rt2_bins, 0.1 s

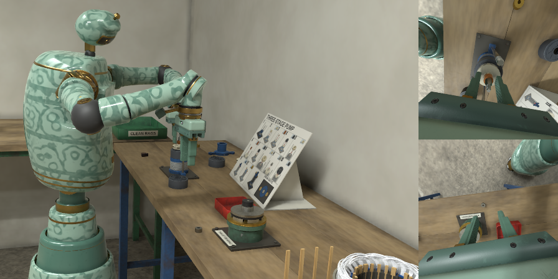R 421 -462 1064, -1 1 -100, -38 93 1, 42. L 402 134 991, 0 0 -100, 96 28 0, 32. Base. Camera 381 -1840 1412, 7 98 -20, 100 -6 5

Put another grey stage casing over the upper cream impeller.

0 128 128 128 128 128 128 157 128 128 139 128 128 128 181 128 128 128
